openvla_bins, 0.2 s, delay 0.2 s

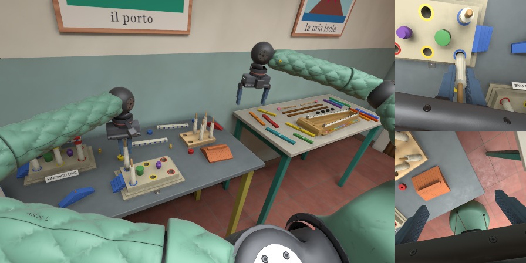R 239 -134 978, -9 84 53, 97 -4 23, 110. L -270 74 825, -9 84 53, -92 13 -37, 16. Camera 651, 9 -84 -53

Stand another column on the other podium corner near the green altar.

128 128 128 128 128 128 255 128 132 131 128 128 128 1
